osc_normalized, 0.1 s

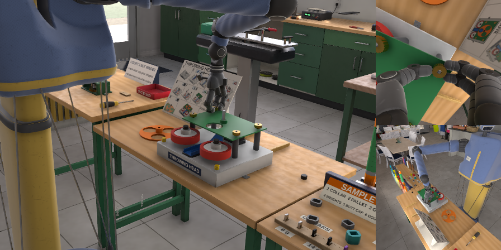R 646 -132 916, 0 0 -100, 89 45 0, 23, tips 0 -24 158, 15 21 159, -15 21 159. Base. Camera -515 -1518 1548, 55 75 -36, 81 -58 3

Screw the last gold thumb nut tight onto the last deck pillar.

[0.007, -0.002, 0.000, 0.001, 0.000, 0.282, 0.64, 0.000, -0.007, 0.000, 0.000, 0.008, 0.000, 0.000, 0.000, 0.000, 0.000, 0.000, 0.000]
